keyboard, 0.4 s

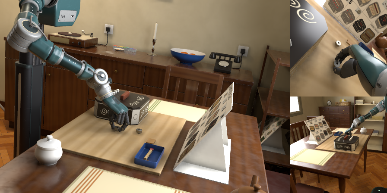R -49 532 1304, 0 100 -1, 97 0 -25, 18, tips 15 31 124, 24 65 126, 6 63 125, -10 40 63, -21 39 57. Base. Camera 1321, 4 28 96, 99 -13 0

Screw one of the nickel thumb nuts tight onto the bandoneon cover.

> r13 x15 thumb 0 3 -1 index 0 -3 -1 middle 0 -2 -1 ring 0 0 -4 little 1 0 -2
